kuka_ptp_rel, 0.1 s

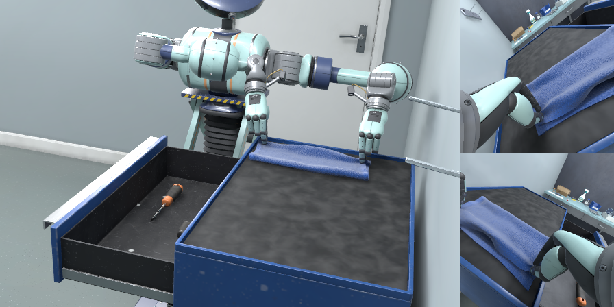R joints 106 -10 -92 95 -115 80 -74, 428 244 185, -2 20 -98, 99 13 1, 0, tips 16 39 123, 16 55 124, 7 45 63, -10 43 55. L joints 110 99 -95 110 85 -67 11, 446 530 183, 1 0 -100, -100 1 -1, 0, tips 15 -39 123, 17 -56 125, 7 -44 65, -10 -42 57. Torso joints 322. Camera 1979 574 779, -89 -25 -38, -29 96 6

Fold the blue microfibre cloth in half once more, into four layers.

L: PTP_REL {A1 0.26, A2 -0.32, A3 0.67, A4 -0.15, A5 0.25, A6 -0.89, A7 0.10}
L: SET_middle({middle_x 0.0, middle_y -1.1, middle_z -0.8})
